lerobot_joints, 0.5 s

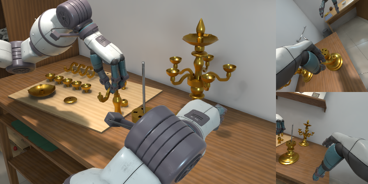R joints 28 45 34 112 85 -79 -9, 603 -497 277, 29 43 -86, 88 23 41, 119, tips 21 -14 152, 30 130 154, 6 130 155. L joints 82 26 -51 118 58 -85 10, 632 -70 243, 10 2 -99, -48 88 -4, 3, tips 22 -45 153, 33 -69 154, 10 -68 154. Torso joints 468. Base. Camera 236 -939 664, 44 79 -42, 86 -50 -3
{"right_j1.pos": 28.0, "right_j2.pos": 44.6, "right_j3.pos": 34.4, "right_j4.pos": 112.3, "right_j5.pos": 84.8, "right_j6.pos": -78.6, "right_j7.pos": -8.8, "right_grip.pos": 100, "right_thumb_x.pos": 21.3, "right_thumb_y.pos": -13.6, "right_thumb_z.pos": 151.9, "right_index_x.pos": 29.9, "right_index_y.pos": 129.6, "right_index_z.pos": 153.6, "right_middle_x.pos": 5.7, "right_middle_y.pos": 130.3, "right_middle_z.pos": 154.5, "left_j1.pos": 82.3, "left_j2.pos": 26.4, "left_j3.pos": -51.2, "left_j4.pos": 117.9, "left_j5.pos": 58.3, "left_j6.pos": -84.9, "left_j7.pos": 9.9, "left_grip.pos": 3, "left_thumb_x.pos": 21.6, "left_thumb_y.pos": -45.0, "left_thumb_z.pos": 152.8, "left_index_x.pos": 33.2, "left_index_y.pos": -68.7, "left_index_z.pos": 154.2, "left_middle_x.pos": 9.6, "left_middle_y.pos": -68.1, "left_middle_z.pos": 154.0, "t1.pos": 468.5, "forward.pos": 0.0, "left.pos": 0.0, "turn_left.pos": 0.0}

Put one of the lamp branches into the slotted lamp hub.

{"right_j1.pos": 28.0, "right_j2.pos": 44.6, "right_j3.pos": 34.3, "right_j4.pos": 112.3, "right_j5.pos": 84.8, "right_j6.pos": -78.6, "right_j7.pos": -8.8, "right_grip.pos": 100, "right_thumb_x.pos": 21.2, "right_thumb_y.pos": -13.5, "right_thumb_z.pos": 151.9, "right_index_x.pos": 30.0, "right_index_y.pos": 129.5, "right_index_z.pos": 153.6, "right_middle_x.pos": 5.7, "right_middle_y.pos": 130.2, "right_middle_z.pos": 154.5, "left_j1.pos": 86.7, "left_j2.pos": 14.1, "left_j3.pos": -56.7, "left_j4.pos": 111.8, "left_j5.pos": 52.2, "left_j6.pos": -86.9, "left_j7.pos": 17.1, "left_grip.pos": 0, "left_thumb_x.pos": 22.2, "left_thumb_y.pos": -58.8, "left_thumb_z.pos": 148.3, "left_index_x.pos": 32.6, "left_index_y.pos": -61.9, "left_index_z.pos": 152.3, "left_middle_x.pos": 8.8, "left_middle_y.pos": -61.4, "left_middle_z.pos": 150.6, "t1.pos": 468.5, "forward.pos": 0.0, "left.pos": -0.1, "turn_left.pos": 0.0}
